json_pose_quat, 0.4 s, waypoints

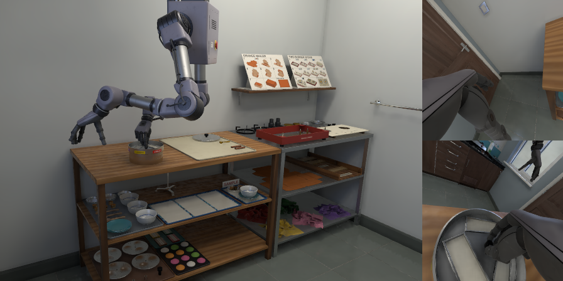R 314 -168 88, -1 3 -100, 2 100 3, 0, tips 15 37 124, 22 62 126, 5 41 120, -12 43 56, -28 40 51. L 353 346 232, 0 0 -100, -100 0 0, 96, tips 15 12 123, 26 -105 124, 5 -106 125, -16 -106 122, -40 -102 103. Base. Camera -378 1613 593, 17 -95 -24, -98 -18 3
{"right": {"position": [0.314, -0.168, 0.088], "rotation": [0.004, -0.011, -1.000, -0.016], "gripper": 0.000, "thumb": [0.015, 0.037, 0.124], "index": [0.022, 0.062, 0.126], "middle": [0.005, 0.041, 0.120], "ring": [-0.012, 0.043, 0.056], "little": [-0.028, 0.040, 0.051]}, "left": {"position": [0.353, 0.346, 0.232], "rotation": [0.000, -0.707, 0.707, 0.000], "gripper": 0.096, "thumb": [0.015, 0.012, 0.123], "index": [0.026, -0.105, 0.124], "middle": [0.005, -0.106, 0.125], "ring": [-0.016, -0.106, 0.122], "little": [-0.040, -0.102, 0.103]}, "base": [0.000, 0.000, 0.000]}

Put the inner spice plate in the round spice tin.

{"right": {"rotation": [0.004, -0.012, -1.000, -0.015], "gripper": 0.003, "thumb": [0.016, 0.034, 0.125], "index": [0.022, 0.063, 0.126], "middle": [0.005, 0.043, 0.120], "little": [-0.027, 0.039, 0.052]}, "left": {"position": [0.354, 0.346, 0.232]}}
